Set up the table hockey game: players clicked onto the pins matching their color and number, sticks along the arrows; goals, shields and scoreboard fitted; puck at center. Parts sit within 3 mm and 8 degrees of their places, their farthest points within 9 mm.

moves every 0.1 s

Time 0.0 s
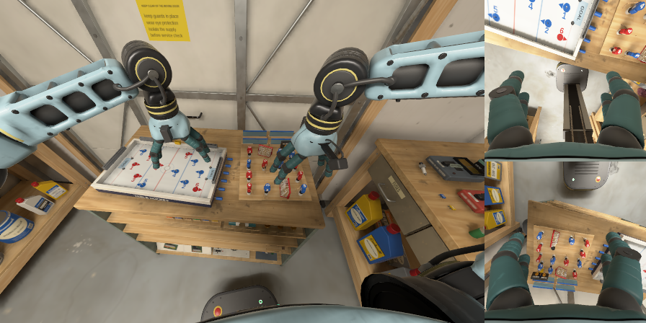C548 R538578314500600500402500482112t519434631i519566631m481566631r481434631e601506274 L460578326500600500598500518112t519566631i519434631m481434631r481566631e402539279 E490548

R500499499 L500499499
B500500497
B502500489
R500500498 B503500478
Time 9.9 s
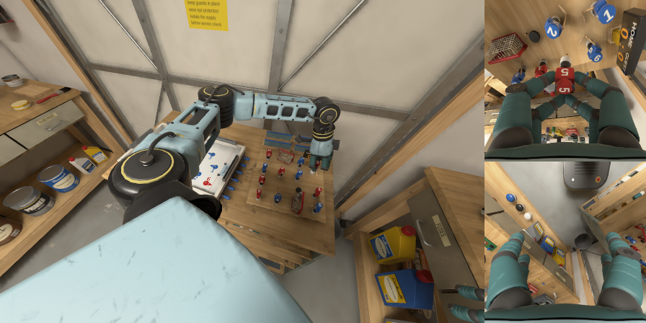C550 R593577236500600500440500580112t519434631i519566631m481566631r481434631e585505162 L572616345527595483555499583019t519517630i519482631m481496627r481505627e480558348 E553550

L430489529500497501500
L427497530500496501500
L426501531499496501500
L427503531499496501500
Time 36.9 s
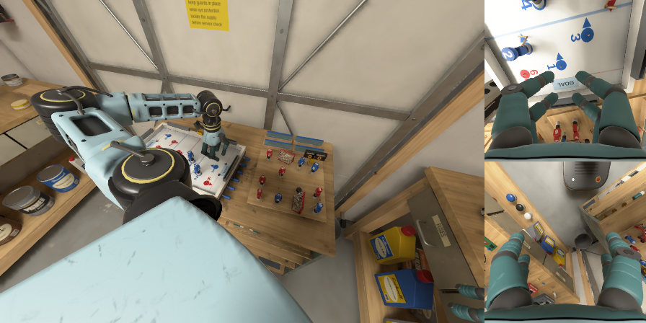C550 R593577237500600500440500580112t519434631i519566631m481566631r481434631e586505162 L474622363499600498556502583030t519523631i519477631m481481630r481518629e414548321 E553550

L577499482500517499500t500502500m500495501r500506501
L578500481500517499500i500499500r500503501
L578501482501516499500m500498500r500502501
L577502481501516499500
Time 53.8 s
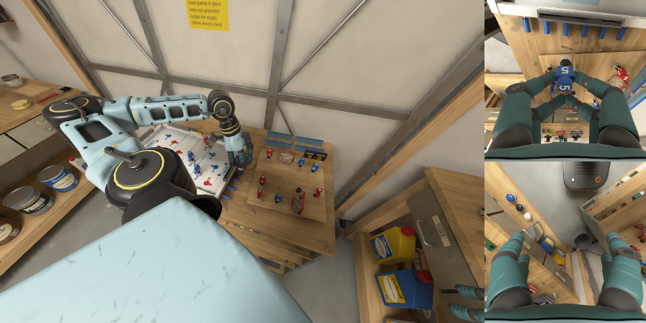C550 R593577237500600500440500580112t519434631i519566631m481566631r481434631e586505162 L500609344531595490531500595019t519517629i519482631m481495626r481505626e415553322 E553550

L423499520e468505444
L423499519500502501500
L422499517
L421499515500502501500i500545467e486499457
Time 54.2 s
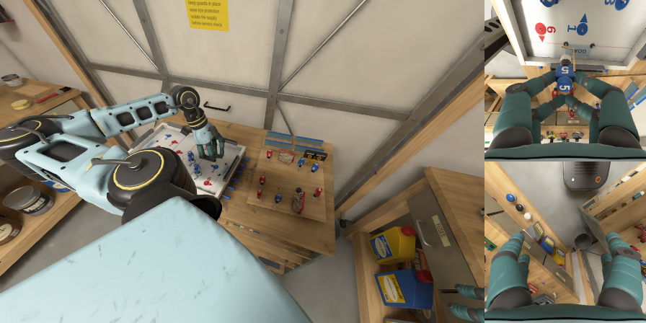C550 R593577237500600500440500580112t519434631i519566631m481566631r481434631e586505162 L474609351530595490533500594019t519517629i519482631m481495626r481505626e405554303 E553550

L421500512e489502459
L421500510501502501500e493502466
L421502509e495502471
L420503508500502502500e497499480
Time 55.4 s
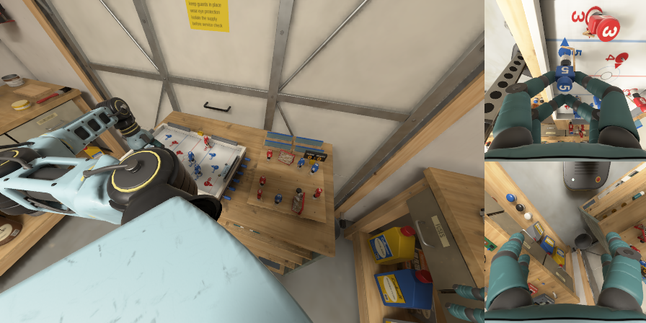C550 R593578237500600500440500580112t519434631i519566631m481566631r481434631e586505162 L414625358530595488538500593019t519517629i519482631m481495626r481505626e402559289 E553550

hold
hold
hold
L500502499499501501500
L500504499497502501500
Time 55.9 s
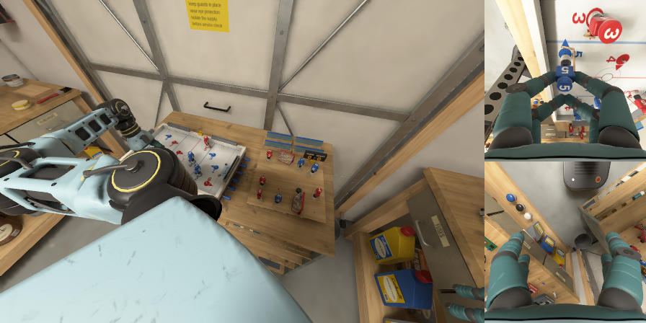C550 R593578237500600500440500580112t519434631i519566631m481566631r481434631e586505163 L414625358529595488538500593019t519517629i519482631m481495626r481505626e402559289 E553550

L501506499497503501500t500471486i500545466
L501506499
L501507499
L500508499
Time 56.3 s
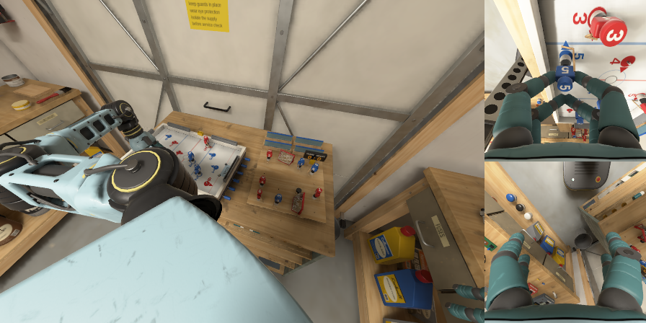C550 R593578237500600500440500580112t519434631i519566631m481566631r481434631e586505162 L414627358528595485540503592019t519517630i519482631m481495626r481505626e403560291 E553550

L500509499
L500510499
L500510499
L500511499
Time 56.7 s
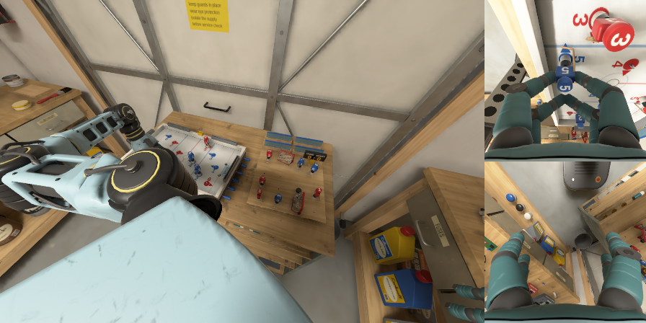C550 R593578237500600500440500580112t519434631i519566631m481566631r481434631e586505163 L414630358528595485540503592019t519517630i519482630m481495626r481505626e403560292 E553550

L499515499
L499517500t500469483i500544469
L498517500
L498516500
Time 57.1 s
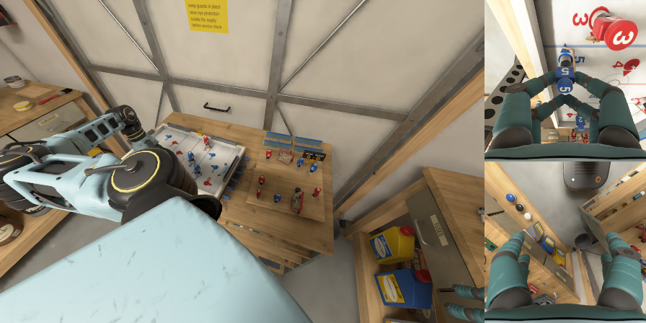C549 R593579237500600501440499580112t519434631i519566631m481566631r481434631e585505164 L413631359527595486540502592018t519517629i519482630m481495626r481505626e402561294 E553550

L498510500
L498503500e500505497
L498502500e500505497
Le500504498
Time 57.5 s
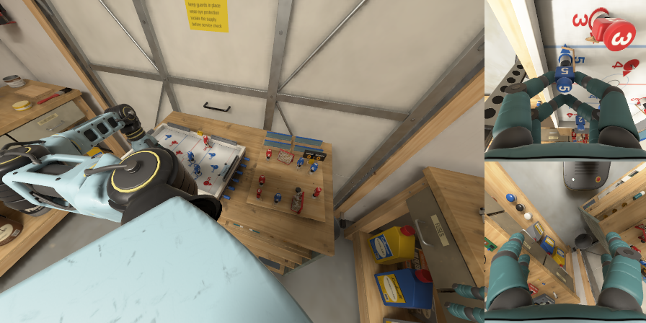C550 R593578237500600500440500580112t519434631i519566631m481566631r481434631e585505163 L413630358527595486540503592019t519517629i519482630m481495626r481505626e402560292 E553550

L499503499
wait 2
L499502499t500477489i500536479m500523484r500477485
L499501499t500492497i500514495m500508496r500492496
L499500499t500501500i500499500m500499500r500501500
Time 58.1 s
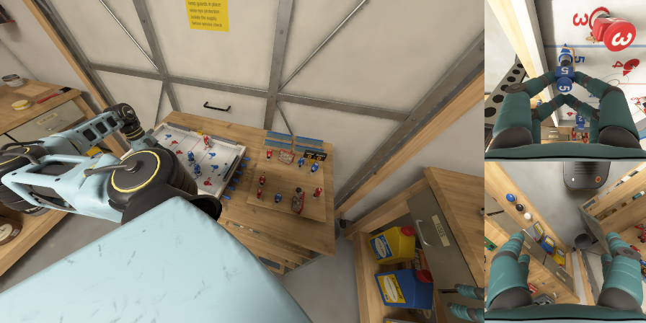C550 R593577237500600500440500580112t519434631i519566631m481566631r481434631e586505163 L414630358527595485540503592019t519517629i519482630m481495626r481505626e402560292 E553550

L499498499t500503500i500497500m500497500r500503500
L501489499t500504500i500495500m500496500r500504500
L506479498500499500500i500497500
L525472494501499501500
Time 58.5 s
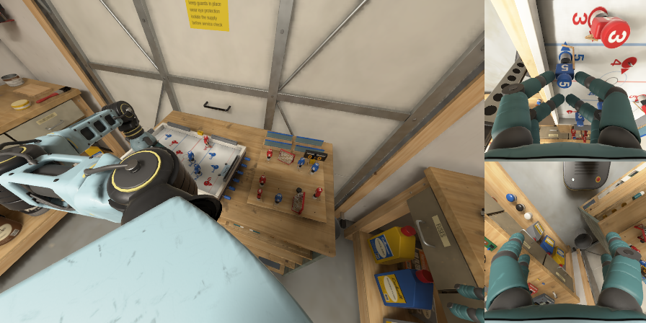C550 R593577237500600500440500580112t519434631i519566631m481566631r481434631e586505162 L414627357528595485540503592028t519521629i519477631m481491626r481509626e403559291 E553550

L546472490501499502500t500501501m500490503r500510503e497490487
L564478486501498503500t500501501i500499500m500488503r500512503e498493490
L574485484501498503500t500502502m500488504r500512504e499495496
L578492484501498503500t500502501m500492503r500508503e500497504
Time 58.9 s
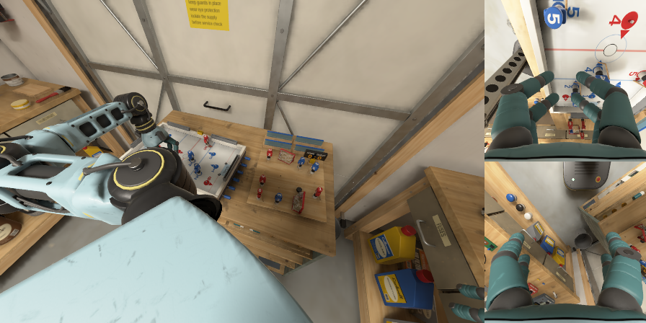C550 R593577237500600500440500580112t519434631i519566631m481566631r481434631e586505163 L432618354524596487538503592030t519523630i519476631m481481629r481519629e402555288 E553550

L579496484501498503500m500495502r500505502e502498515
L580499483501498503500m500497501r500503501e503499523
L580500483501498503500e507498535
L581501483502498503500e511500544
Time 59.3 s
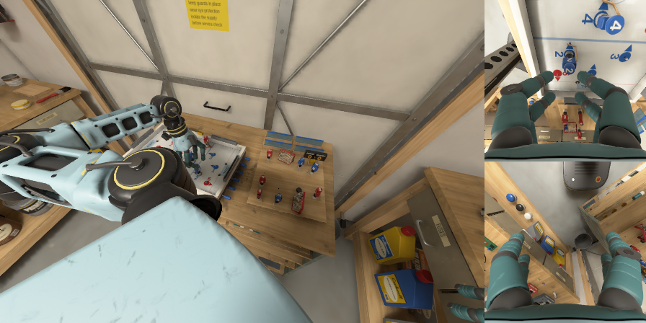C550 R593577237500600500440500580112t519434631i519566631m481566631r481434631e586505162 L459618349519598489536503593032t519524631i519476631m481477631r481523631e403555295 E553550

L580502483502498503500m500499500r500501500e517500553
L580502483502498503500e525500561
L580502483502498503500e536499568
L580502482502498503500e547497571
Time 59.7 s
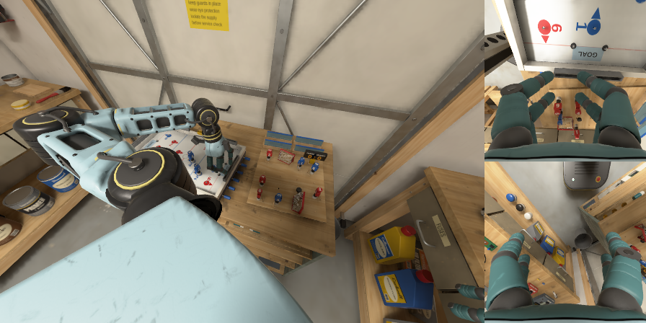C550 R593577237500600500440500580112t519434631i519566631m481566631r481434631e586505162 L486619344514599492533503594032t519524631i519476631m481476631r481524631e410554315 E553550

L580503482502498503500e559497570
L580503483502498503500
L580503483502498503500
L580504483502498503500
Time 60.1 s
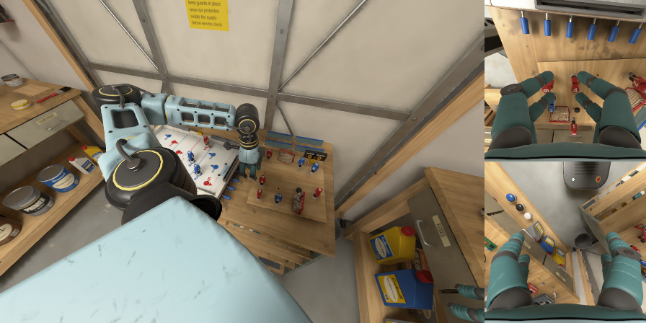C550 R593577237500600500440500580112t519434631i519566631m481566631r481434631e585505162 L513620339510599494531503595032t519524631i519476631m481476631r481524631e432553338 E553550

L580504482502498502500
L580505482502498502500
L580505482502497502500
L580505483503497503500
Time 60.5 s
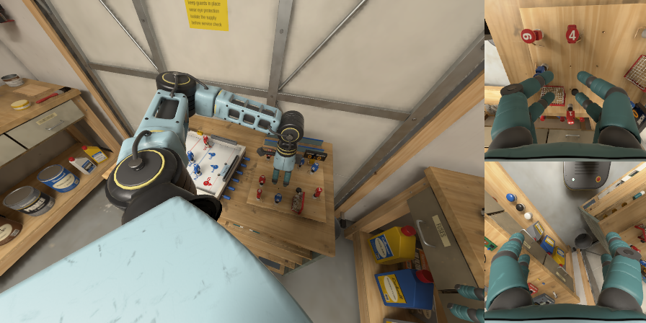C550 R593577236500600500440500580112t519434631i519566631m481566631r481434631e585505162 L540622334505600496529502596032t519524631i519476631m481476631r481524631e463551349 E553550

L580505482503498503500e592500493
L578506483503498503500e586500484
L574507484502498502500
L561508487502498501500
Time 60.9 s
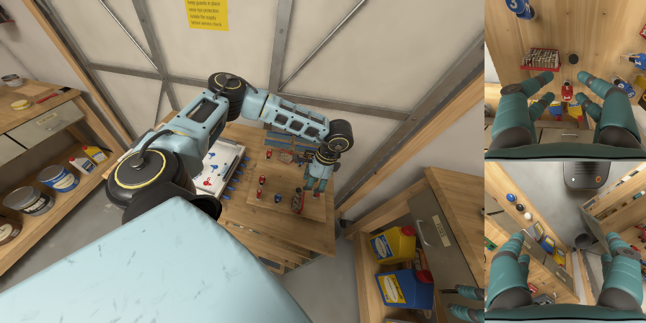C550 R593577236500600500440500580112t519434631i519566631m481566631r481434631e585505162 L566624329500600499526501597032t519524631i519476631m481476631r481524631e493551345 E553550

L544507490502499500500
L525505494
hold
hold
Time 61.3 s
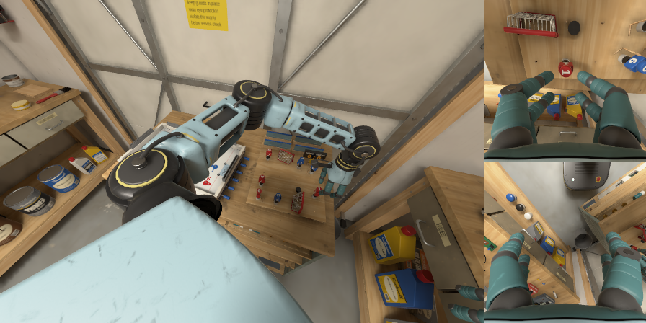C550 R592577236500600500440500580112t519434631i519566631m481566631r481434631e584505162 L577626327499600500525500597032t519524631i519476631m481476631r481524631e504553340 E553550

hold
hold
hold
L499511500
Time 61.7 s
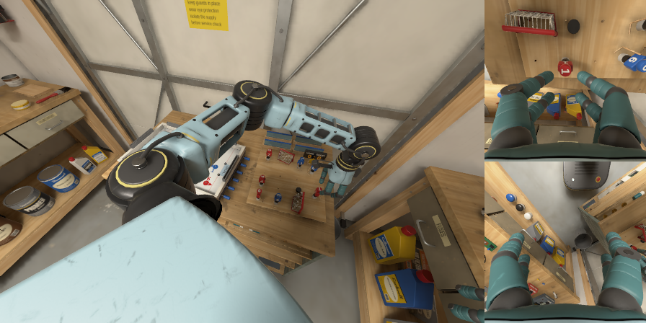C550 R593577236500600500440500580112t519434631i519566631m481566631r481434631e585505162 L578626327500600500525500597032t519524631i519476631m481476631r481524631e504553340 E553550

L499521500
L499525500
L499521500
L499512500
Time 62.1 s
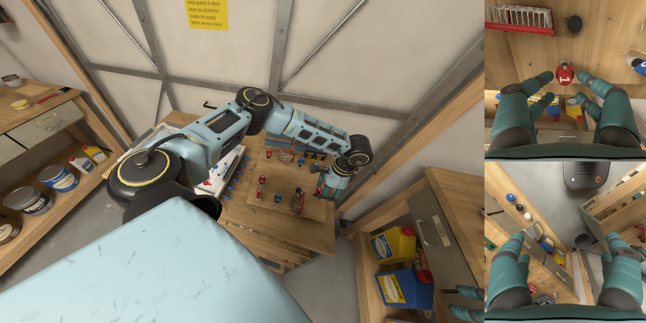C550 R593577236500600500440500580112t519434631i519566631m481566631r481434631e585505162 L578634327500600500525500597032t519524631i519476631m481476631r481524631e505557339 E553550

hold
hold
hold
L499500500t500494500i500505500m500506500r500494500
L499501500t500496499i500504499m500505499r500496499
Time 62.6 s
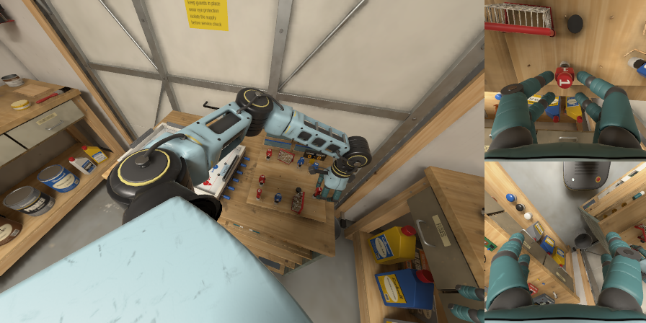C550 R593577236500600500440500580112t519434631i519566631m481566631r481434631e585505162 L578635327500600500525500597031t519523631i519477631m481476631r481524631e505557339 E553550

Lt500487496i500520494m500521493r500480493
L499501499t500495500i500504500m500505500r500495500
L499501499t500502501i500497501m500503501
Lm500498503r500502503
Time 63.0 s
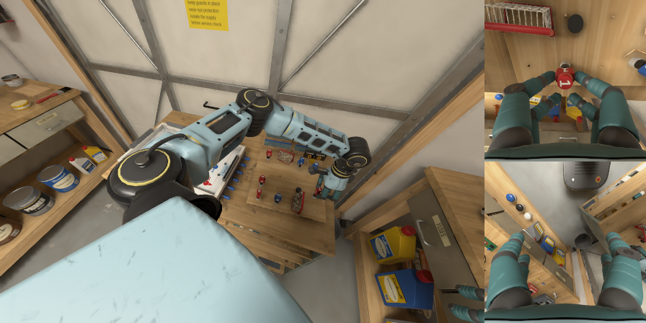C550 R593577236500600500440500580112t519434631i519566631m481566631r481434631e585505162 L578635327500600500525500597024t519520631i519479631m481486630r481514630e505558339 E553550

Lt500492497i500513496m500509497r500491497
L499498500t500478491i500532485m500528485r500472485
L499491500t500469483i500544471m500539470r500461471
L498482500t500470483i500544470
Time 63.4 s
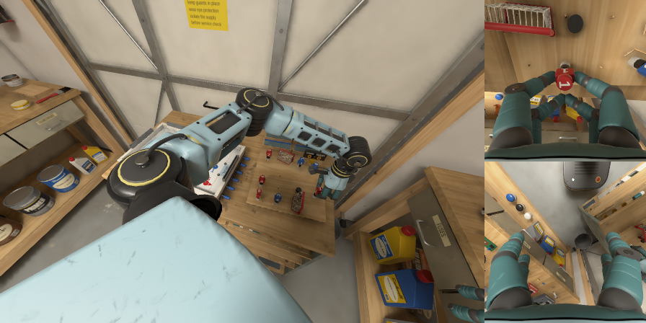C550 R593577236500600500440500580112t519434631i519566631m481566631r481434631e585505162 L578634327500600500525500597019t519517630i519482630m481496627r481505627e505557339 E553550

L492474502t500470483i500544469m500532474r500468475
L484470505500501500500
L466470512t500471484
L449472518i500545468
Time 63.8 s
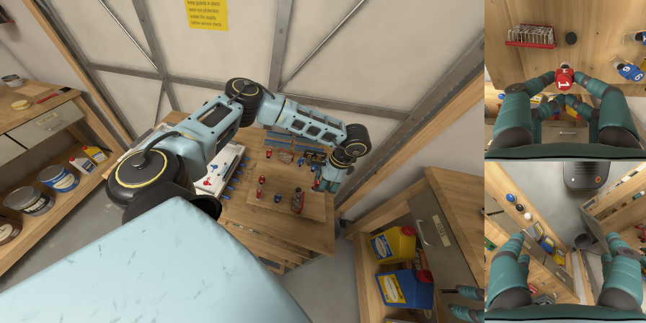C550 R593577236500600500440500580112t519434631i519566631m481566631r481434631e584505162 L571625329500600501526499597019t519517629i519482630m481496627r481505627e499553343 E553550

L434476524499501500500
L427481526499502501500
L424486527
L424489527500502501500
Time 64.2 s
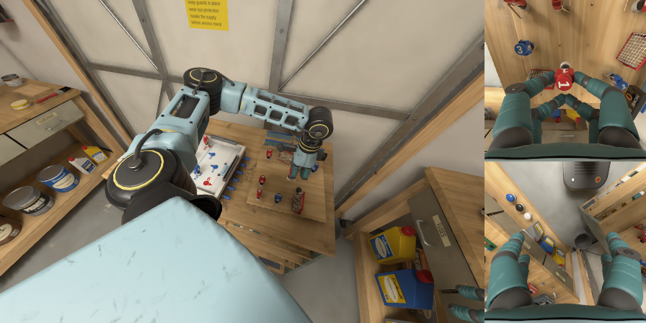C550 R593577236500600500440500580112t519434631i519566631m481566631r481434631e585505162 L550619337501600500527500596019t519517629i519482630m481496627r481505627e476549349 E553550

L424491526
L423491526500502501500
L423492526
L423492527500502501500
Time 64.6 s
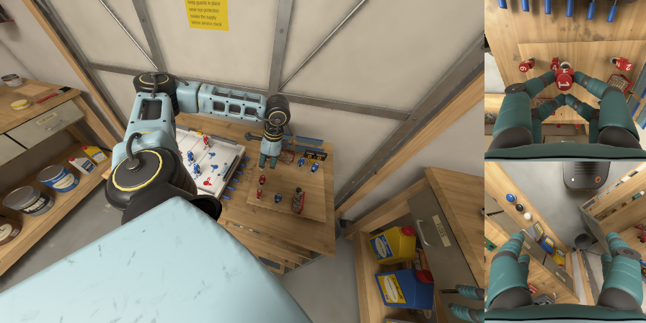C550 R593577236500600500440500580112t519434631i519566631m481566631r481434631e585505162 L525616346501600500529499596019t519517629i519482630m481496627r481505627e448550346 E553550

L424493527
L423493527500502502500
L423494527e444511457
L423494526e449510455
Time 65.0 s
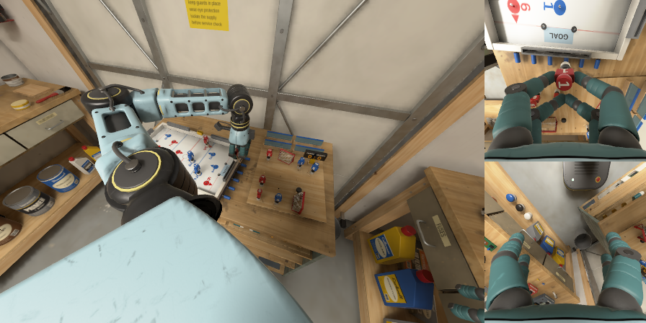C550 R593577237500600500440500580112t519434631i519566631m481566631r481434631e585505162 L496613357501600500531499595019t519517629i519482630m481496627r481505627e425553333 E553550

L424494526500501501500e459511456
L423494526500502501500e465507457
L423494527e472508460
L423494527501502501500
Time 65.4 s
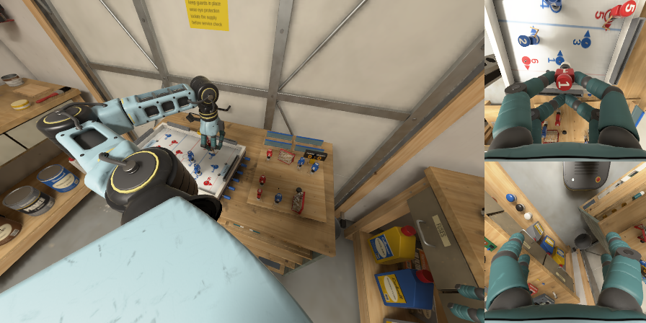C550 R593577237500600500440500580112t519434631i519566631m481566631r481434631e586505162 L474611365501600500533500595019t519517629i519482630m481496627r481505627e412556318 E553550

L423494527
L423495527501502501500e488502476
L422495527e491501481
L422495527e495501489
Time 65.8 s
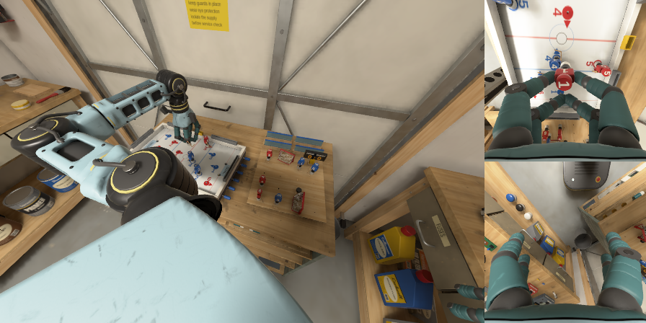C550 R593577237500600500440500580112t519434631i519566631m481566631r481434631e586505162 L445610375502600500535500594019t519517629i519482630m481496627r481505627e407558309 E553550

L422497527500501502500e498498496
L422499527500502502500e500497500
L423504526e503496507
L425511525501502501500e506500514
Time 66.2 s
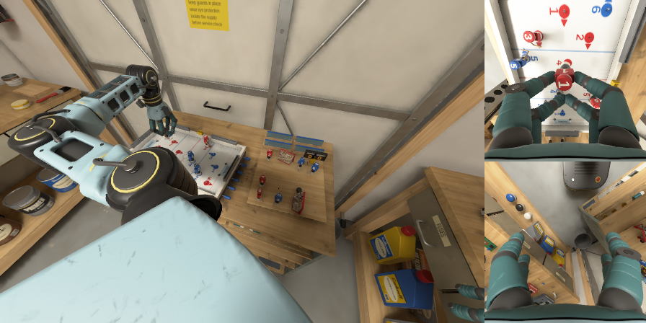C550 R593577237500600500440500580112t519434631i519566631m481566631r481434631e586505162 L419610384501600499536500593019t519517629i519482630m481496627r481505627e407557309 E553550

L432524523
L443535519
L461538512
L478534506
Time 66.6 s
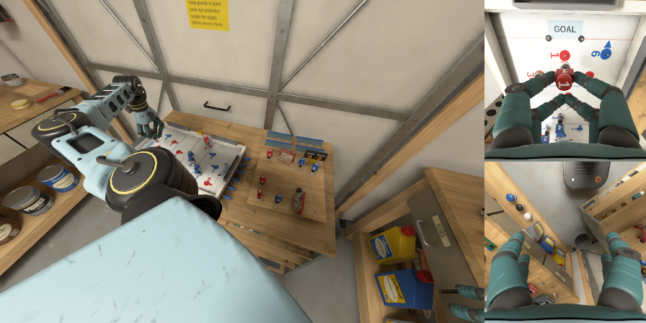C550 R593577236500600500440500580112t519434631i519566631m481566631r481434631e586505162 L401622390502600499537500593019t519517629i519482630m481496627r481505627e411558315 E553550

L491522502
hold
hold
hold
